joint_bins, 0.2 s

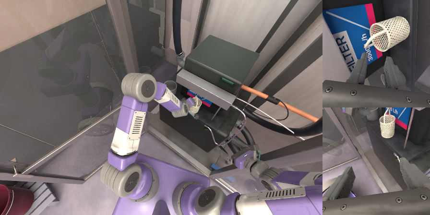R joints 29 16 -23 143 77 51 10, 324 -242 215, 58 60 -56, 71 -70 -1, 94. L joints -9 50 8 115 26 -37 23, 563 -7 174, 75 -22 -62, -43 56 -71, 36. Torso joints 91. Camera 35 21 916, 49 16 -86, 32 -95 0

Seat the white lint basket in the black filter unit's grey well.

128 128 128 128 128 128 128 255 133 144 132 125 95 105 132 96 128
